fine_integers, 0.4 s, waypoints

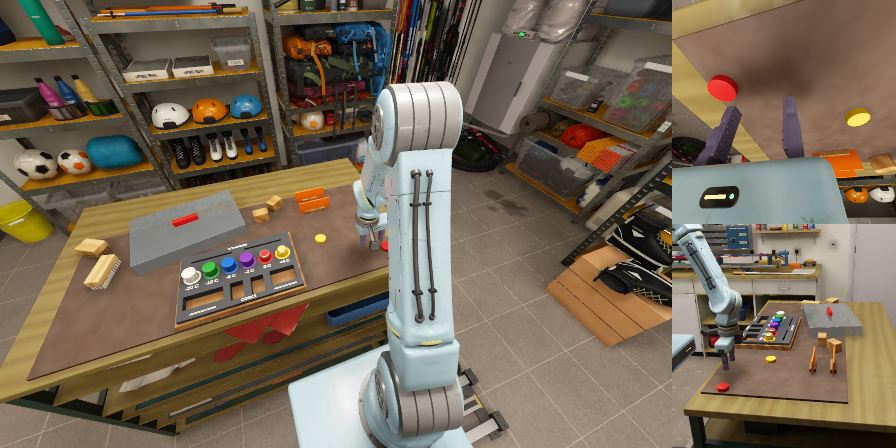R 470 -107 73, 0 0 -100, 0 100 0, 52. Base. Camera 16 157 672, 66 -24 -71, -35 -94 0
46976,-10706,7340,6,-31386,-69,5157,0,0,0

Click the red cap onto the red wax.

45754,-17154,5037,-8,-31395,-17,5157,-1,14,0
